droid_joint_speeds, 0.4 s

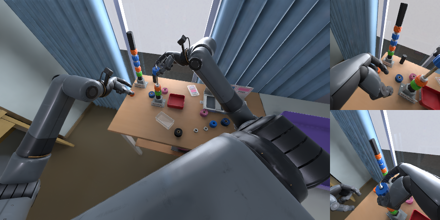R joints 4 43 7 134 59 -73 68, 531 -210 248, 13 77 -63, 96 -24 -11, 20, tips 17 21 123, 26 70 125, 6 45 63, -14 42 57. L joints 37 33 -30 105 -131 67 -113, 543 -57 177, -10 -67 -73, -99 -2 15, 21, tips 17 -21 124, 26 -72 125, 6 -44 75, -13 -40 66. Torso joints 596. Base. Head -27 56. Camera 113 -33 579, 50 -26 -83, -46 -89 0

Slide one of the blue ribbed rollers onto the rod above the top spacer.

[-0.11, -0.06, -0.09, -0.28, 0.29, 0.20, -0.63, 0.95, 0.000, 0.000, 0.000, 0.000, 0.000, 0.000, 0.000, 0.000, 0.000, 0.000, 0.000, 0.000, 0.00, 0.00, 0.00, 0.00, 0.00, 0.00, 0.00, 0.78, 0.000, 0.000, 0.000, 0.000, 0.000, 0.000, 0.000, 0.000, 0.000, 0.000, 0.000, 0.000, 0.000, 0.000, 0.000, 0.000, 0.00, 0.00]
